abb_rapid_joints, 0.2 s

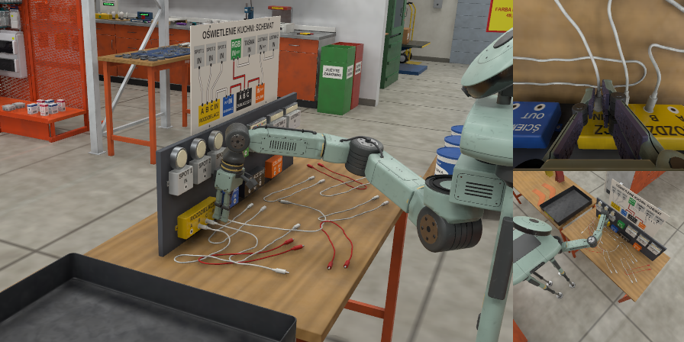R joints 46 100 -87 75 94 -87 28, 867 -78 58, 17 1 -99, -3 100 0, 11. Torso joints 576. Base. Camera 118 1287 729, 40 -86 -32, -90 -44 3
MoveAbsJ [45.8,100.0,-86.6,75.3,94.3,-87.0,28.4], vmax, fine, tool0;
g_MoveTo 10.8;
Set_torso [575.6];
Set_base [0.0,0.0,0.0];

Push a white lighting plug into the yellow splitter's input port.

g_MoveTo 21.9;
Set_base [0.1,0.0,0.0];
